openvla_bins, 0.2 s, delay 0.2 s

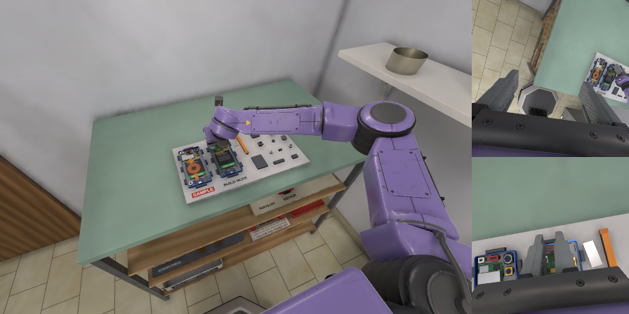R -73 -71 717, -24 9 97, 93 -27 25, 17. L -485 -64 254, 6 39 92, 82 -54 18, 94. Base. Head -22 48. Camera 530, 0 -67 -74

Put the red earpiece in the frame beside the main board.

129 129 129 128 128 128 42 128 128 128 128 128 128 255 128 128 128 128 128
